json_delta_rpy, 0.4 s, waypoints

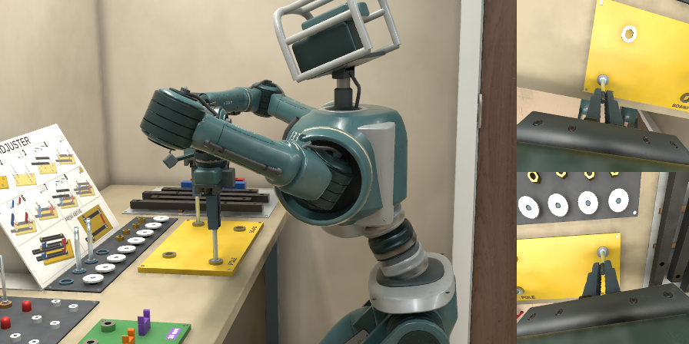R 396 -157 99, 1 0 -100, 18 -98 0, 8. L 283 112 100, -1 0 -100, 1 -100 0, 9. Base. Camera -96 1515 516, 19 -96 -21, -98 -19 -2

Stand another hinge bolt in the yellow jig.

{"right": {"position": {"x": 0.1, "y": -0.1, "z": -1.2}, "grip": 0.24}, "left": {"position": {"x": 0.0, "y": 0.0, "z": -1.0}, "grip": 0.23}, "base": {"forward": -0.3, "left": 0.0, "turn_left": 0.0}}
